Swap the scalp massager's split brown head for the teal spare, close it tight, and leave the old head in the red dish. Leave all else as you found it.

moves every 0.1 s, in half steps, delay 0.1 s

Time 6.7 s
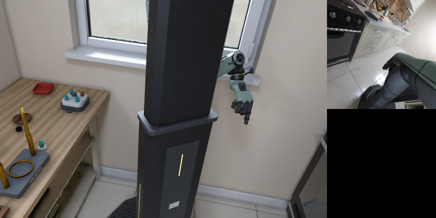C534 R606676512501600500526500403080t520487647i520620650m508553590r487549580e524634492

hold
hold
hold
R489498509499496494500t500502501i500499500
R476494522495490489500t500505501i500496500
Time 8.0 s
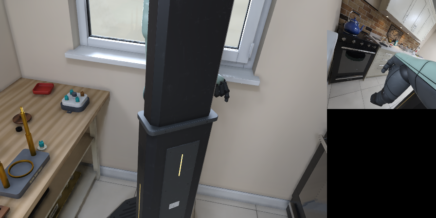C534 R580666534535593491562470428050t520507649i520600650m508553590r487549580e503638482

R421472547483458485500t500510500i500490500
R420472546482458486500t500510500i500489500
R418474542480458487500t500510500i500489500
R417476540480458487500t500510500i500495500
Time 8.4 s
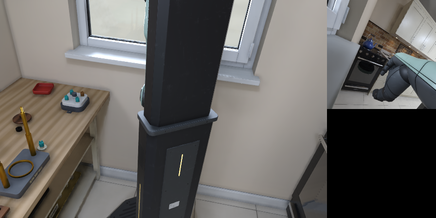C534 R563659545549587492576452456031t520520649i520587650m508552590r487549580e500638475

R415478537480458487500t500501500
R411480535480460487500t501512498i502485497m500500498r500500498
R408482534479460485500t500501500i500498500m501500500r500500499
R406484531479460485500t499503500m500500501
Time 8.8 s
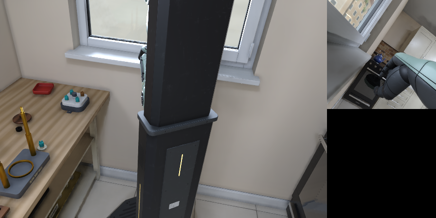C534 R544654553561579496579439490015t520530648i521576649m508552589r487549579e501638471

R401486527480460487500m500500501
R396490523480460487500
R392494520480462487500t500501500
R386498517480462487500
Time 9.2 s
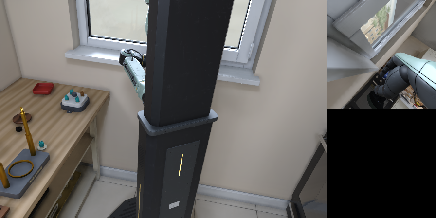C534 R519650560571570505567430527018t519530649i520581650m508552590r487549579e503638472

R381504513478462488500
R376510509479462489500
R376512505481464493500
R378518501482468497500
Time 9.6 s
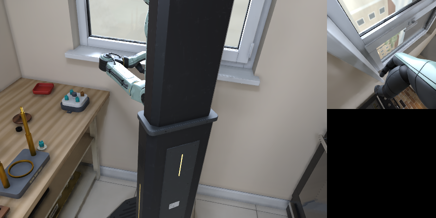C534 R492651563575565516548431554018t519530649i520581650m508552590r487549579e500638476

R380524497484470501500
R382528496484470505500
R383532493484472508500
R383536491484476512500
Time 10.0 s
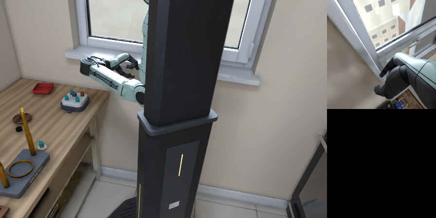C534 R469656563570567524536437569018t519530649i520581650m508552590r487549579e495638480

R385538490483480518500
R386540491483482522500
R388542490484486527500
R389542489482490532500
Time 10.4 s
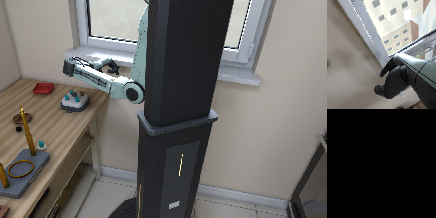C534 R440667561555580525533451581018t519530649i520581650m508552590r487549579e480636485

R391542488481496538500
R389540489480502543500
R388536490480506548500
R394528493480512548500
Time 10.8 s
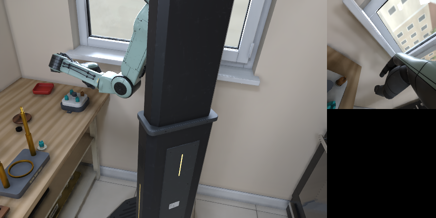C534 R418675558533593516543471586018t519530649i520581650m508552590r487549579e471633488

R407520495479516546500
R428512498483514537500
R452506499488510526500
R474502500493508516500
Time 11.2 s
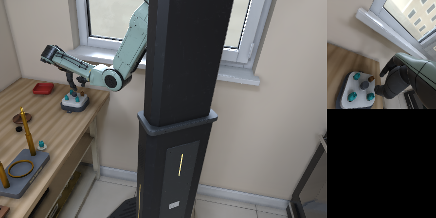C534 R397680557503600501557497582018t519530649i520581650m508552590r487549579e460628494

hold
R498498501499500503500
hold
hold
